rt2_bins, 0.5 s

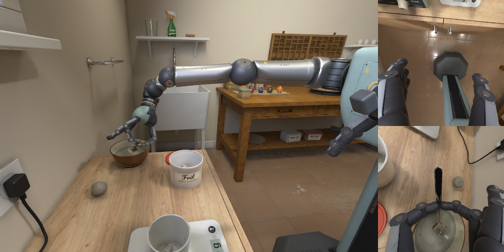R 820 -221 116, 28 58 -77, 86 20 47, 1, tips 0 -13 128, 23 92 137, 0 6 130, -23 94 137. L 393 181 249, 0 0 -100, 0 -100 0, 126, tips 0 76 145, 23 -74 147, 0 -74 147, -23 -74 147. Camera 717 367 413, -13 -92 -36, -99 14 1

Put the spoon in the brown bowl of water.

0 130 125 103 121 125 128 255 128 128 128 128 128 128 128 128 128 128 128 128 128 128 128 128 128 128 0 128 128 128 128 128 128 128 128 128 128 128 128
